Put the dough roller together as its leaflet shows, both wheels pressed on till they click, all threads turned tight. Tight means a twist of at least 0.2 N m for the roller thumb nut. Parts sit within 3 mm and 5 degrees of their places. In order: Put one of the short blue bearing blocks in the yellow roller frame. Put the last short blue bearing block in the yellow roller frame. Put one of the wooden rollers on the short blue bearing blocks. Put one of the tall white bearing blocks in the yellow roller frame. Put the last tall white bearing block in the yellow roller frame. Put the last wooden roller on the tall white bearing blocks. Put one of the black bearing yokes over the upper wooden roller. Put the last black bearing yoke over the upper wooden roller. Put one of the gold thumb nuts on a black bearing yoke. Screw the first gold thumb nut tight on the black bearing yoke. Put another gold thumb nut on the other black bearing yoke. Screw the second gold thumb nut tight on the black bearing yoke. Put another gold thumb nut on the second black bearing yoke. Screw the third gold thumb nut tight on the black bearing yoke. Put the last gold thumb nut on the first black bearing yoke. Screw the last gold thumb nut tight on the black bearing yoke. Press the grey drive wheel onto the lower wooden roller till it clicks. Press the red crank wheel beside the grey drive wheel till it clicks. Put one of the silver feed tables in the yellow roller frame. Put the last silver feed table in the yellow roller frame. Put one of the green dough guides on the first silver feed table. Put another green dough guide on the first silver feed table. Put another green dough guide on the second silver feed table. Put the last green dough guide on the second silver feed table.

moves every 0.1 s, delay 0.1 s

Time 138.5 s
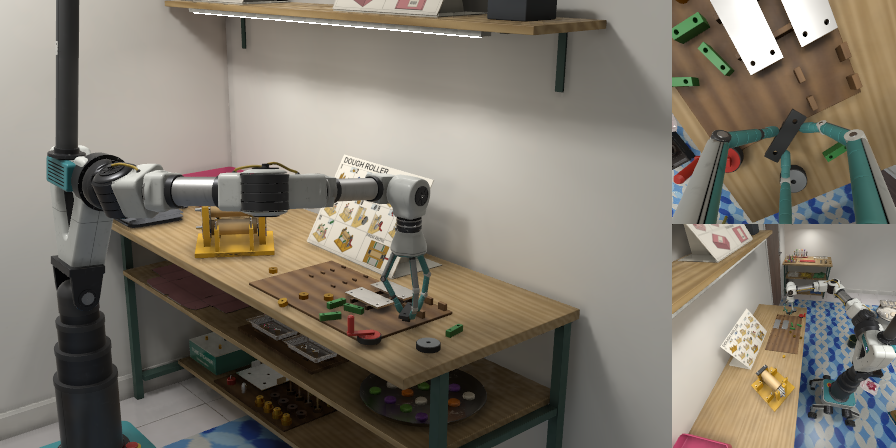C517 R541703728500600501594500467038t500485699i525518700m475518700e460617684

R498494501
R499497501
hold
hold
hold
R497492501
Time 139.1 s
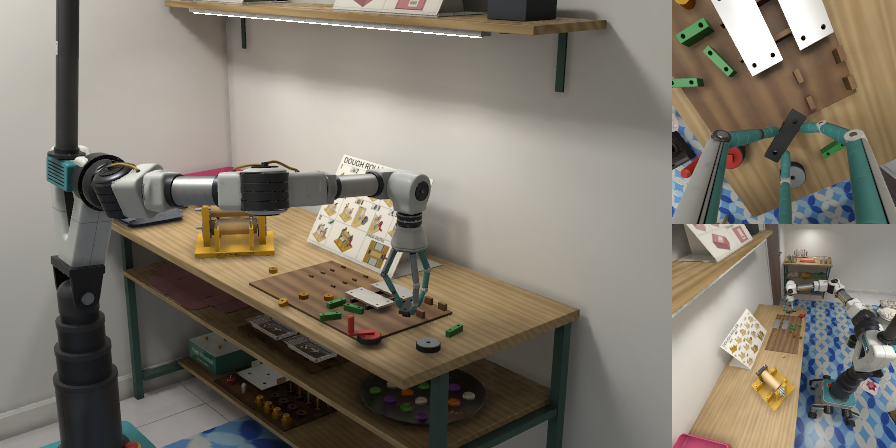C517 R541701728500600501594501467038t500485699i525518700m475518700e460616684

R494486504
R485483514
R473483527499499500500
R460484542500498500500
R450484553500497500500
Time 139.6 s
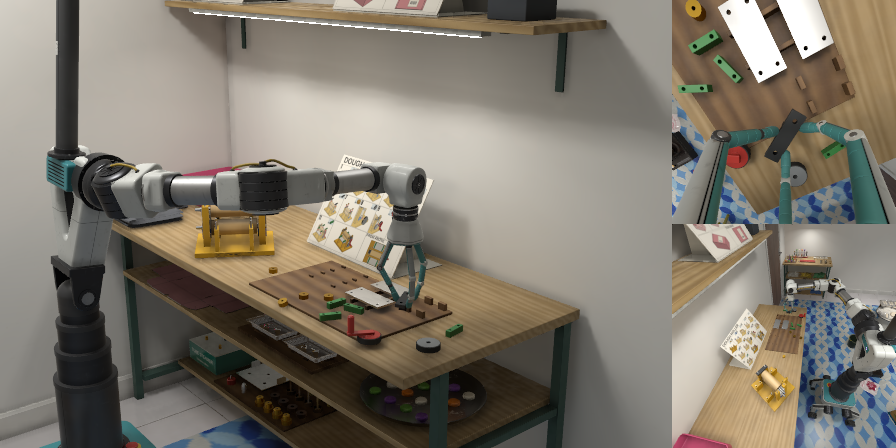C517 R537697732500600500595500467038t500485699i525518700m475518700e459615682

R443484560500496500500
R440484563500496500500
R439484564500496500500e503484513
R439484564500495500500e505480518
R439484564500495501500e507479524
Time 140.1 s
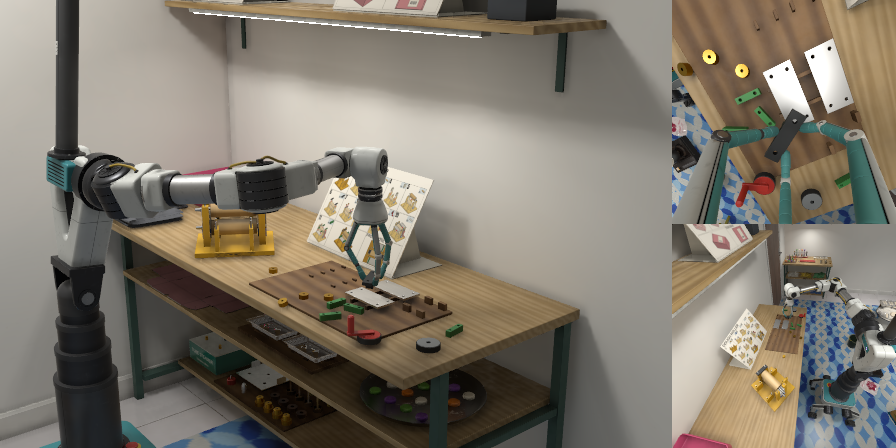C517 R517691754501600500596499472038t500485699i525518700m475518700e459613682

R439484564500495501500e508482527
R439484564500495501500e509481533
R439484564501494500500e509481537
R438484564501494501500e509482542
R439485564501494501500e508482545
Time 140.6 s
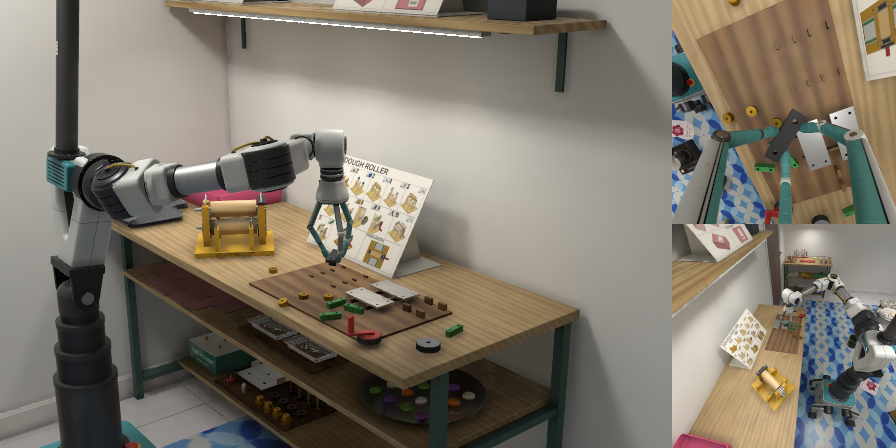C517 R494685780501600500598499479038t500485699i525518700m475518700e462604694

R439485564500494501500e507482550
R439484564500493500500e504479554
R438485564500493500500e502481557
R439485564501493500500e499482560
R439485564501494501500e495481562
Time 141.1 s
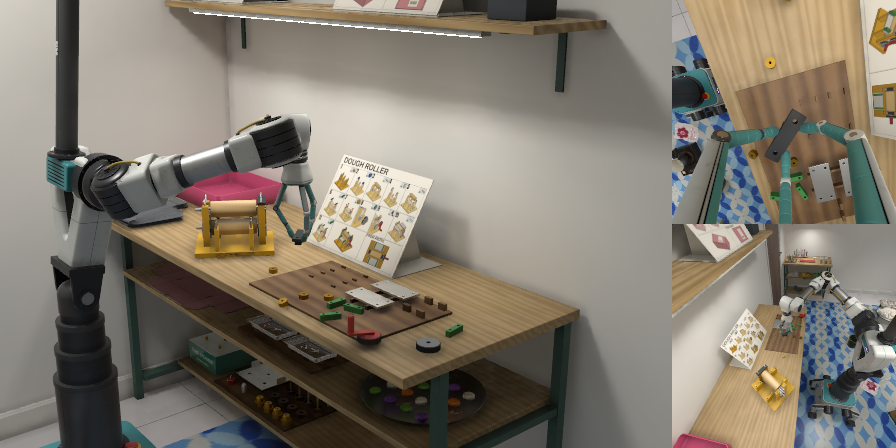C517 R470679805501600500599499488038t500485699i525518700m475518700e464596715

R439484564501494501500
R439484565500494500500
R438484564500494500500
R438485564500494500500e480489569
R438485564501494500500e476490567
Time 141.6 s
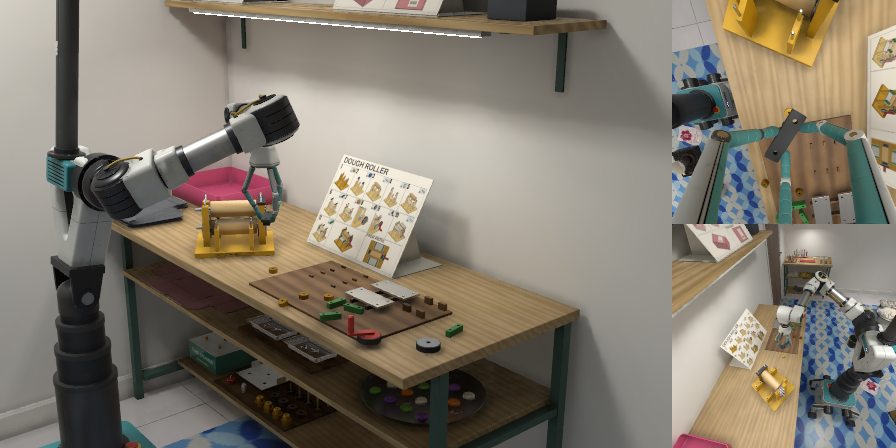C517 R447673831501600499600499496038t500485699i525518700m475518700e460588741

R439485564501494500500e471491567
R439484565501494500500e467494567
R439485564501495500500e463496565
R439484564501495500500e458498565
R439485564501496500500e454502564
